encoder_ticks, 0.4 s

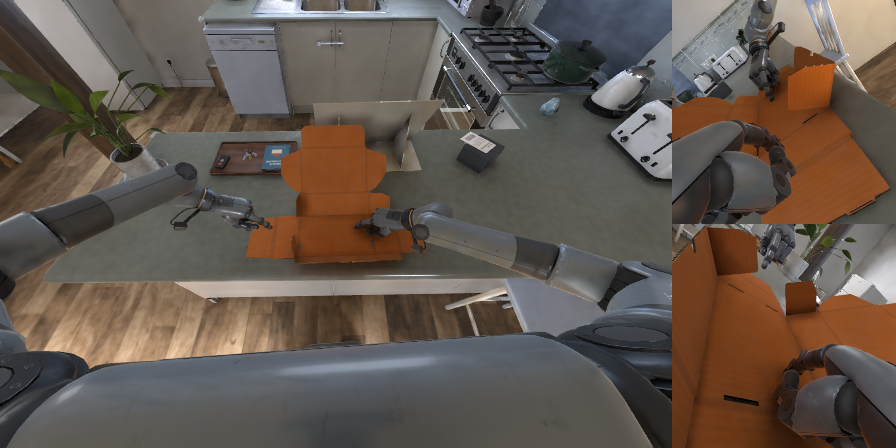R joints 21 64 -56 109 75 -22 -26, 492 -158 -2, 11 18 -98, 51 84 21, 0, tips 35 77 94, 29 109 120, 6 40 65, -13 37 59. L joints 42 69 -62 90 126 -53 -82, 513 243 46, 0 -15 -99, -6 99 -15, 0, tips 35 -77 94, 30 -110 121, 6 -40 65, -13 -37 59. Torso joints 809. Base. Head -4 57. Camera 118 -4 650, 54 -4 -84, -7 -100 0
2292,2772,1406,3287,2904,1801,1754,0,35,77,94,29,109,120,6,40,65,-13,37,59,2530,2835,1346,3074,3487,1441,1120,0,35,-77,94,30,-110,121,6,-40,65,-13,-37,59,809,0,0,2048,2005,2700

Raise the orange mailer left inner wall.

2297,2761,1397,3273,2879,1778,1772,0,35,77,94,29,99,124,6,40,65,-13,37,59,2535,2826,1342,3070,3474,1443,1124,0,35,-78,94,30,-110,121,6,-40,65,-13,-37,59,808,0,0,2048,2005,2700
